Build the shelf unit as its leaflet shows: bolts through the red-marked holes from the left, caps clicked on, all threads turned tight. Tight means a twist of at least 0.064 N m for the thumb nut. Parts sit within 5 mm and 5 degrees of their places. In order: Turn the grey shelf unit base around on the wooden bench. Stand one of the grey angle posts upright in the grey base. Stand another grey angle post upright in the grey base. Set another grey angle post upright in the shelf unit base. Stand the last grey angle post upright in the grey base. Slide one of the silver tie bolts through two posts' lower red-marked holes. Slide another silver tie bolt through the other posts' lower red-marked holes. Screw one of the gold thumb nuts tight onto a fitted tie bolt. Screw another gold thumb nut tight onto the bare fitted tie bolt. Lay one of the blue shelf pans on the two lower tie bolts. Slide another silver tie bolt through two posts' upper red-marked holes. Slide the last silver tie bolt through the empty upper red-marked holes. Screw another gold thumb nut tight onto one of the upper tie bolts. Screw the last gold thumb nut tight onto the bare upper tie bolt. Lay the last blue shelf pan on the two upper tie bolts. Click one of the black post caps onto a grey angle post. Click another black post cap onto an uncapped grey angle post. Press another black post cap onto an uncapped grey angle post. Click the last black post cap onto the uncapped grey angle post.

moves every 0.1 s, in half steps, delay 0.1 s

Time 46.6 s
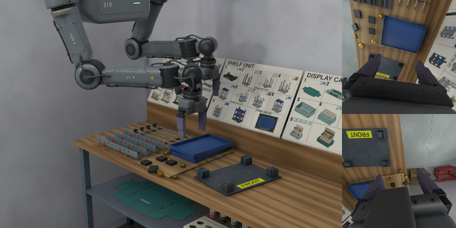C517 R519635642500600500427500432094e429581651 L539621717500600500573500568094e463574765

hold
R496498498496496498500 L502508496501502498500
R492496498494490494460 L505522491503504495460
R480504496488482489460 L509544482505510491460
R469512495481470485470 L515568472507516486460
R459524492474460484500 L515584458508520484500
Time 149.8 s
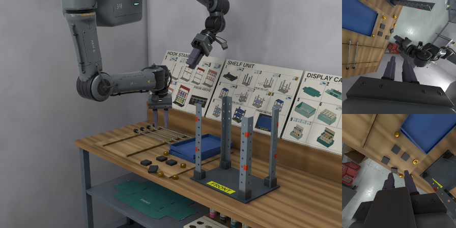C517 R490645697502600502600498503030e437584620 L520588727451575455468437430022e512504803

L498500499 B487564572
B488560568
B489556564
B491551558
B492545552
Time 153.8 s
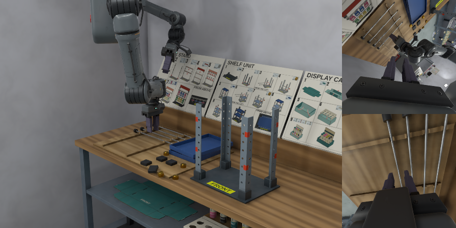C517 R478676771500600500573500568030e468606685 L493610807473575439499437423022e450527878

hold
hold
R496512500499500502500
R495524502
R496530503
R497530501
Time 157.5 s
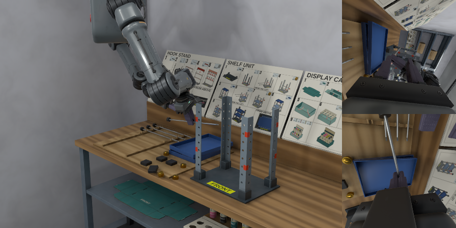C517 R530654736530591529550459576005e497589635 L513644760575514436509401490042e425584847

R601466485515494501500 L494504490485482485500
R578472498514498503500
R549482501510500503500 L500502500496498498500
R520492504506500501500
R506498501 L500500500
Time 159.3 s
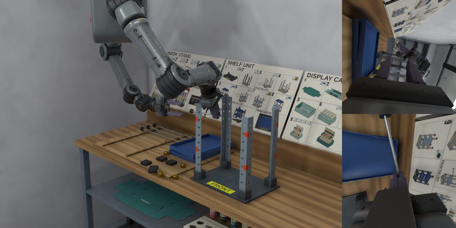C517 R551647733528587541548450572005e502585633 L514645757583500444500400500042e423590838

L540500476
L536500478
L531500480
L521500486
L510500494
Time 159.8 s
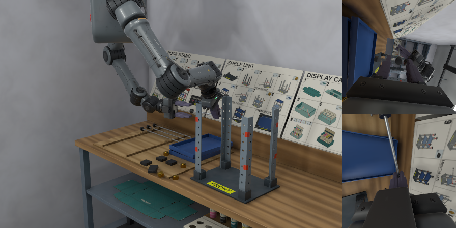C517 R551647733528587541548450572005e502585633 L523645751583500445500400501042e427593834

hold
hold
L500500500500500500460
L500500500500500500460
L500500500500500500460
hold
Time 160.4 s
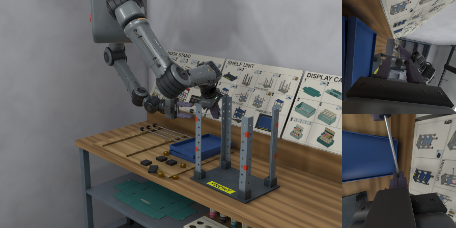C517 R551647733528587541548450572005e502585633 L524645750583500445500400500038e428594833

L500498500500500500462
hold
L500500500
hold
hold
hold
R500500500500500500525
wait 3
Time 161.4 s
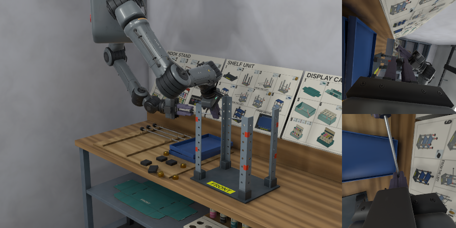C517 R551647733528587541548450572005e502585633 L524645750583500445500400500018e428594833

hold
hold
hold
hold
R497492496
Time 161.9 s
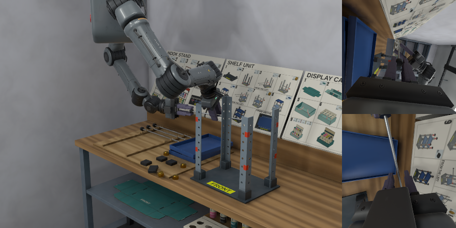C517 R551647733528587541548450572030e502585633 L524645750583500445500400500018e428594833

R494480490
R488462480
R483442473
R481440472
R486454479
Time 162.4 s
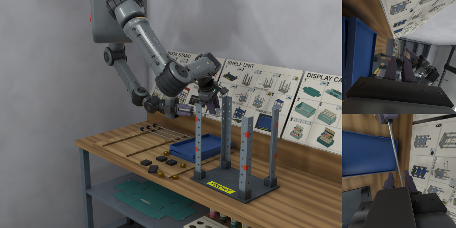C517 R547635728528587541548450572030e502581627 L524645750583500445500400500018e428594833

R491474486
R496490495
R500498500
hold
hold
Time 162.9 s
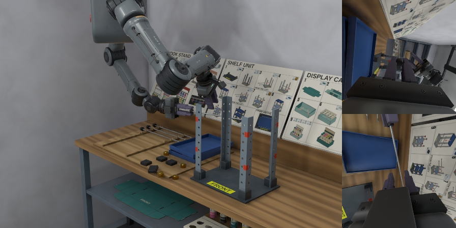C517 R546632726528587541548450572030e503579626 L524645750583500445500400500018e428594833

L491510500502508501500
L480516503504518505500
L458504507508532511500
L439486508510544515500
L437478508510544515500
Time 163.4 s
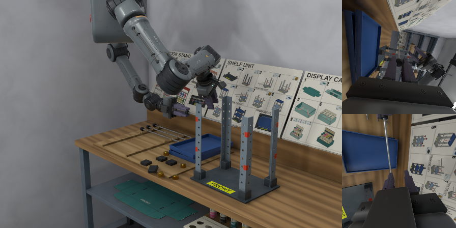C517 R546632726528587541548450572030e503579626 L515646751568510428507400494018e432586846

L454480496510538512500
L488492471505522507500
L520502454
L528506451498502499500
L523506465
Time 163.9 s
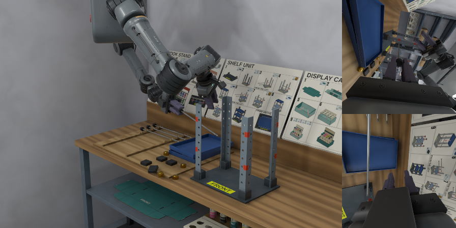C517 R546632726528587541548450572030e503579626 L513644744554516417511401488018e439585850

L514504482
hold
hold
hold
L502500496
L506502494
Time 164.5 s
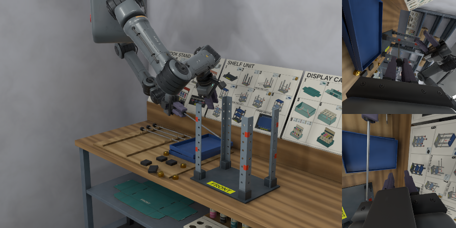C517 R546632726528587541548450572030e503579626 L515645741554516417511401488018e440587848

L506502492
L506502492500498500500
L505502491
L505502491
L507500490
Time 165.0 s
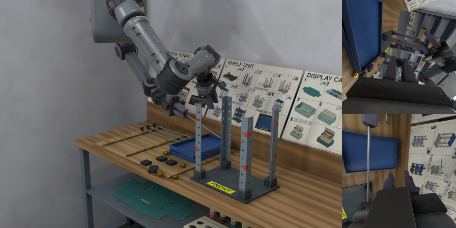C517 R546632726528587541548450572030e503579626 L516646739554517418511401488018e441588846

L506500492
L503500495
hold
L500500500
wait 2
L499502497
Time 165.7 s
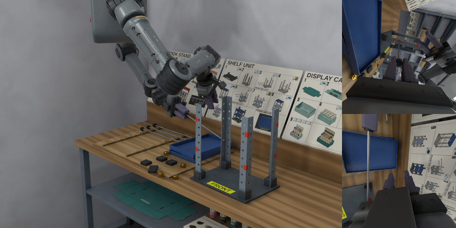C517 R546632726528587541548450572030e503579626 L517646737554516418511401488018e442589845

L501504494
L506504489
L507502486
L515504476
L522510462499500497500
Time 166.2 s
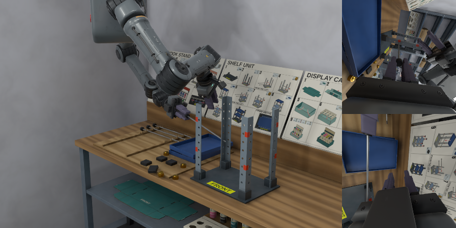C517 R546632726528587541548450572030e503579626 L519647734554516418511401488018e443592841

L531518442496496495500
L536522428494492494500
L536526424492490494500
L536526424491490491500
L539522426491490491500
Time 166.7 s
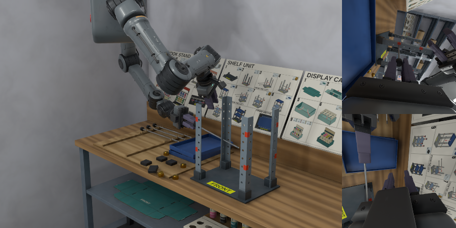C517 R546632726528587541548450572030e503579626 L529653715561507421505400495018e448603820

L544516426492490494500
L549512429494492494500
L551506434496494495500
L543502448
L530500464
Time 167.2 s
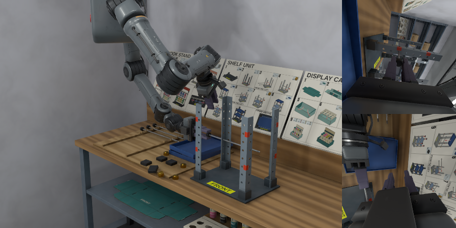C517 R546632726528587541548450572030e503579626 L541656696566500425500400500018e458606796

L516502483
hold
hold
hold
L506498492499500497500
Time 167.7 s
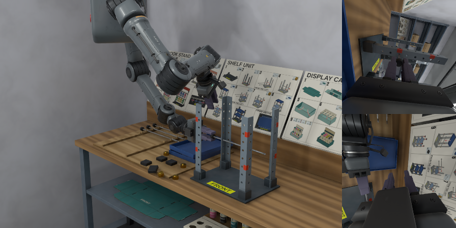C517 R546632726528587541548450572030e503579626 L543657694566501425501400500018e460606794

L514498482
L518498478
L517500482
L512500486
L511500488
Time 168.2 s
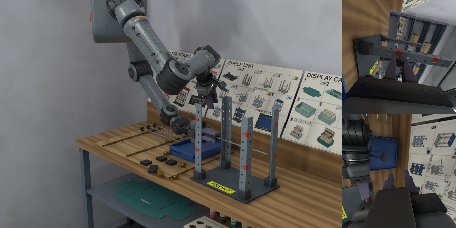C517 R546632726528587541548450572030e503579626 L547656690566500425500400500018e463606789

L510500489
L508498489
L507500490
L509500491
hold
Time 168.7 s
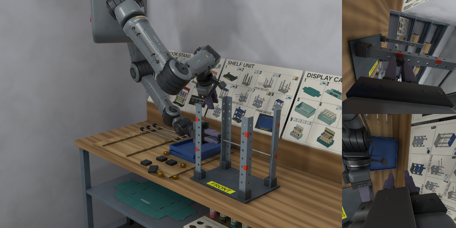C517 R546632726528587541548450572030e503579626 L550657687566500425500400500018e466605785

hold
hold
L500500500
hold
L502500496
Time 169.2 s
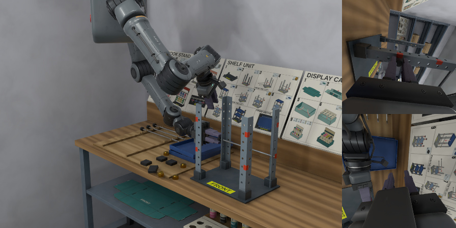C517 R546632726528587541548450572030e503579626 L550657686566500425500400500018e466605784

L505500496
L506498494
L506498492501500498500
hold
L502500496
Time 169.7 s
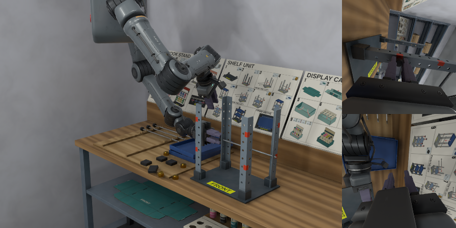C517 R546632726528587541548450572030e503579626 L551657685566500425499400499018e468604782

hold
hold
hold
L502498496500500500516
hold
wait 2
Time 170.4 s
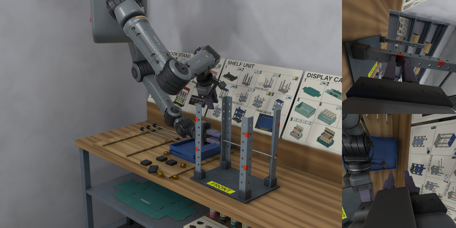C517 R546632726528587541548450572030e503579626 L552656685566499425499400500034e468604782

hold
hold
L494500506
L487500516
L476502528
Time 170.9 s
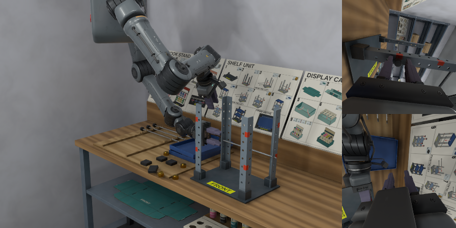C517 R546632726528587541548450572030e503579626 L550656686566500425499400500034e466605784

L465502540
L464500542
L472500532
L484498517
L494498506
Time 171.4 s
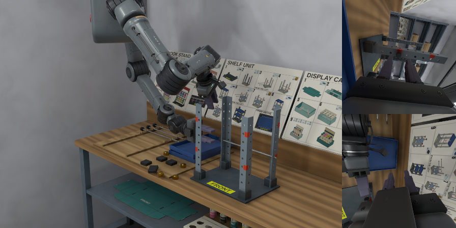C517 R546632726528587541548450572030e503579626 L543657695566500425499400499034e460606794

hold
hold
hold
R499496502496492498500 L491494486496500507500
R499494506492480494500 L480488474494500515500
R497504514488466489500 L464480456491500525500
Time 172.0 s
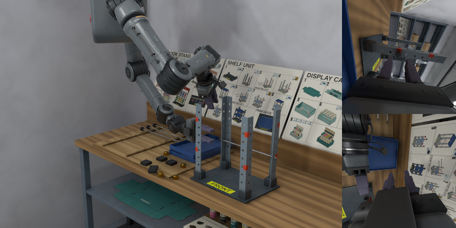C517 R546632726527587541546451574030e504579626 L542656694566500425501400501034e458606795

R497516523484454487500 L452474445487500534500
R498524530483446484500 L446472440485498537500
R497532532483442484500 L450472440486498535500
R495538531483440484500 L460478452490500527500
R497540532483440484500 L473486470493502517500
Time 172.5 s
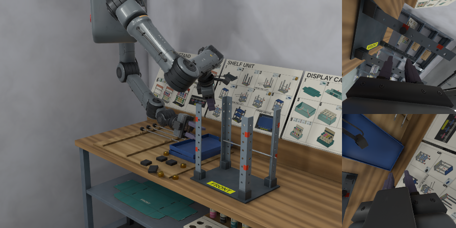C517 R545638734520590539496461592030e512579636 L528648678565512425533407513034e446607788

R498540530482440483500 L487492486495500509500
R498540526481440485500
R498540521481442488500
R499540520481442488500
R498538517481442490500
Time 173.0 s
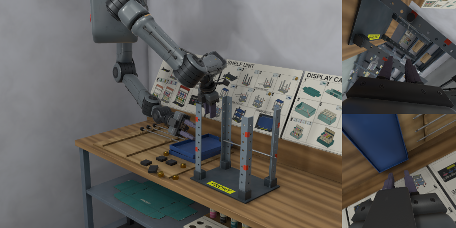C517 R544648741512594533446479581030e518577645 L526647675564514424538409516034e445607787

R497534514481448492500
R498524508485462494500
R498516504491474495500
R499508502496486498500
hold
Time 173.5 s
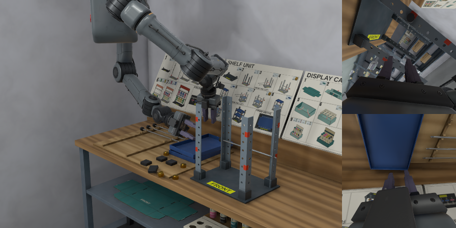C517 R544656744507597523416494553030e524575656 L526647675564514424538409516034e445607787

hold
R500500500
hold
B497499507
B491498519
B485497533
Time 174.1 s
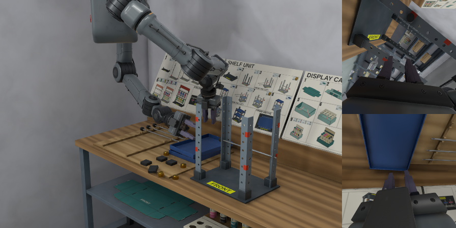C517 R544656744507597522414494551030e524575657 L526647676564514425538409516034e444607787

B480495545
B476494555
B472493563
B469492568
B468492572
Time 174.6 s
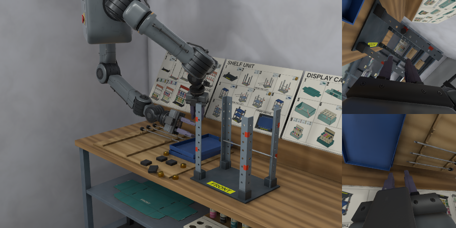C517 R528656758503597523406494535030e525575669 L523647687577514438535409522034e422607782

B468492573
B469492571
B471492566
B474493559
L503500499500500500500 B478495550
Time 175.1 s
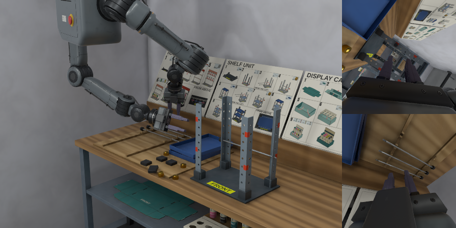C517 R498657774496597523400494506030e521575689 L514647705592514463527409532034e388607764

B483496539
B489498526
B495499513
hold
hold
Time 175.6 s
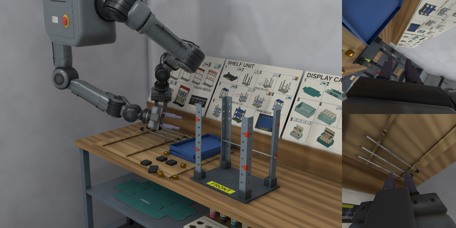C517 R487657777493597522400494495030e519575694 L510647710595514473523409534034e381607758

hold
hold
R499504502498494499500
R499510502496484495500
R496516503493472492500
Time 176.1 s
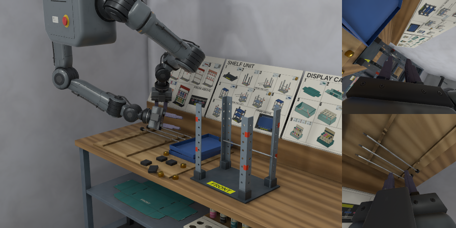C517 R487657777493597522400494493030e519575695 L511647710595514473523409534034e381607758

R495524502489464490500
R494528503488456489500
R495528502486450488500
R496530500485450490500
R498532499487452491500
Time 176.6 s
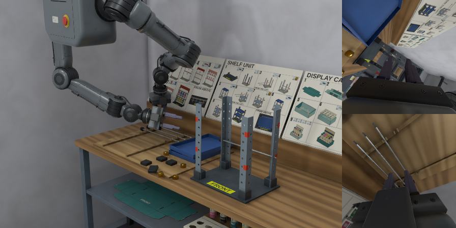C517 R486664778497600508412501453030e514571709 L511647710595514473523409534034e381607758

R498538499488462493500
R498542499492474498500
R498540499496486500500
R501534498
R500518500
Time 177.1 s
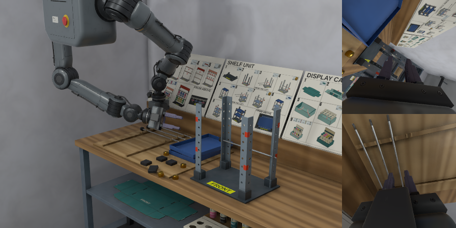C517 R485674778500600500427500432030e508572716 L511647710595514473523409534034e381607758

R500506500
hold
hold
R501510498
R501522498503498499500
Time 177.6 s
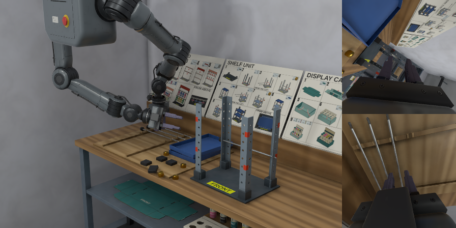C517 R485677778500600500427500432030e507572716 L511647710595514473523409534034e381607758

R501530498
R501530498
R500526500
R499522502
R500512500
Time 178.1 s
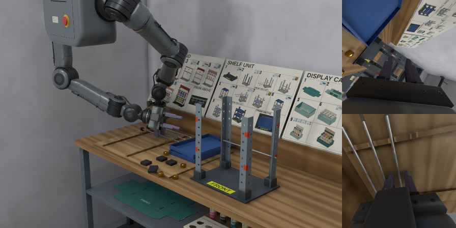C517 R486684777500600501428501431030e504575717 L511647710595514473523409534034e381607758

hold
hold
R500500500
R500500500500500500470
hold
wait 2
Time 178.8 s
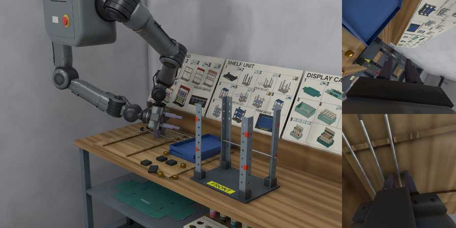C517 R486685777500600501428501431030e503575717 L511647710595514473523409534034e381607758

hold
hold
hold
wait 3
R499486502 L498496504492498503500
R499468502 L494492506479496505500
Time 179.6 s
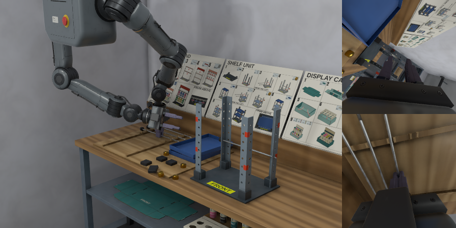C517 R486685777500600501427500431005e503575717 L511647710595514473523409534034e381607758

R502446501 L486490518465496506500
R504428502504498502500 L475492530454494510500
R514420516519492512500 L464498542446492512500
R526420527533486520500e575476422 L458502550441492514508
R536420526543478513500 L455504555439492513500
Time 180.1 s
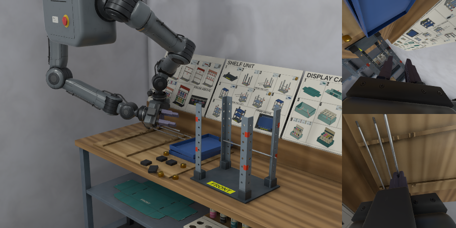C517 R487670779497600507430503429005e514570711 L505646717596513473527429565034e372606758

R534424520544472503500 L452506561439494513500
R520444504533468486500 L449508562440494511500
R507466488519466469500 L448508565442492512500
R495484479508466463500 L445508566441494514500
R493496478501470464500 L444508568439496513500
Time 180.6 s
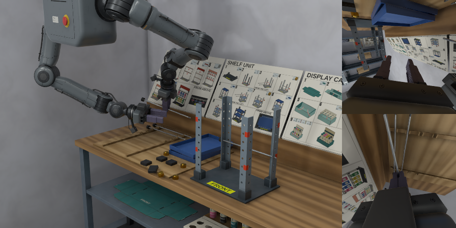C517 R494652781496593536453530417005e528563693 L491647733596509474527481594042e358604761

R495500484499478472500 L447508571440494511500
R496502491499486484500 L446506569440494511500
R497502496499494493500 L444506568439496513500
R500500500 L445506570441496514500
L447506571442496512500
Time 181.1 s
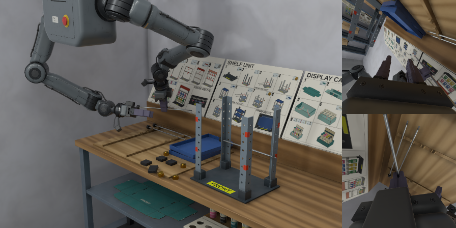C517 R492652778509593537476538410005e529561695 L476649753596506474522540589042e346599765

L446504569440496511500
L445504570439498513500
L446504569439498513500
L448502568440498511500
L450500564440498511500
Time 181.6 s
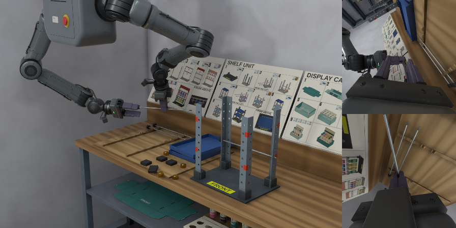C517 R492652778509593536476538410005e529560695 L460650772596504474511585552042e339596769

L455500560442498512500
L462498550449498511500
L474498536462500507500
L484498521476500503500
L494500511488500501500
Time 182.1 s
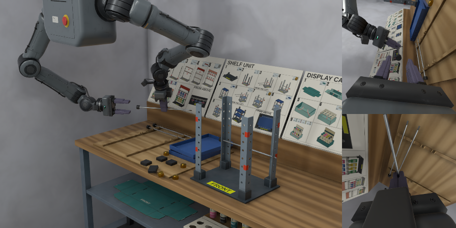C517 R492652778509593536476538410005e529561695 L449650787597501474500600505042e336594773

L498500504
hold
hold
L518500496
L536502492
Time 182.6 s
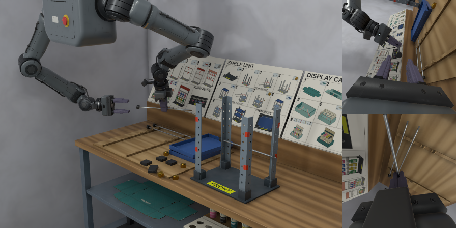C517 R492652778509593536476538410005e529561695 L449650788597500474500600500042e338595773

L544500489
L543500487
L537500490
L531502492
L518500496
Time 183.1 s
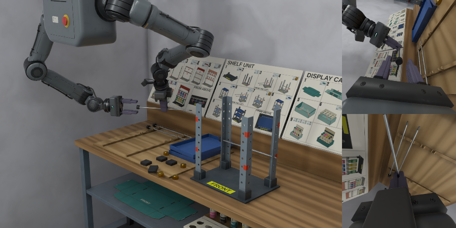C517 R492652778509593536476538410005e529561695 L460650785597500474500600500042e344598772

hold
hold
L498500499500500500460
L500500500500500500460
L500500500500500500460
hold
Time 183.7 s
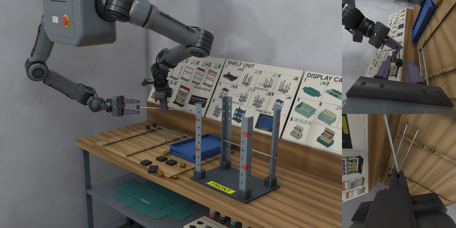C517 R492652778509593536476538410005e529561695 L461650785597500474500600500042e345598772

hold
L500500500500500500469
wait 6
R500500500500500500525
hold
hold
hold
